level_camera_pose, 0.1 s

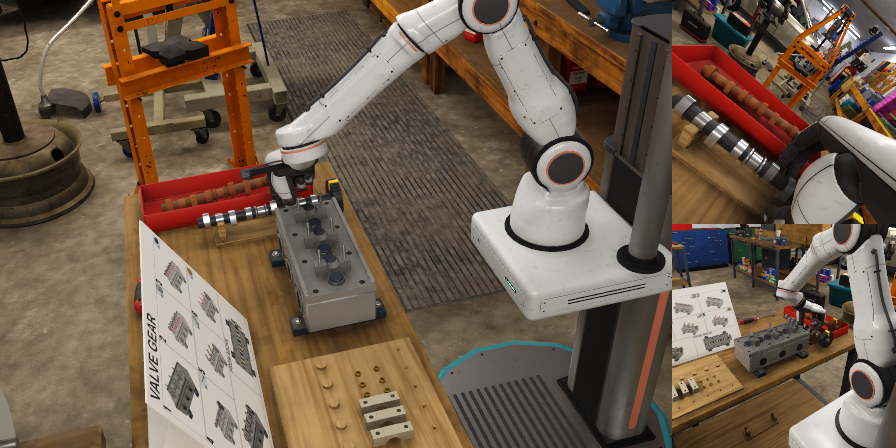R -155 910 1414, 2 99 11, -30 -10 95, 49, tips 21 31 177, 33 101 178, 9 102 178, -14 57 94, -30 56 84. Base. Camera 958, -3 56 83, 100 5 0
R461728603502599511470490595049t500500500i500500500m500500500r500500500l500500500 B500500500

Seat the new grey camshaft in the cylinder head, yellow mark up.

R461728603502599511470490595043t500506500i500496500m500495500
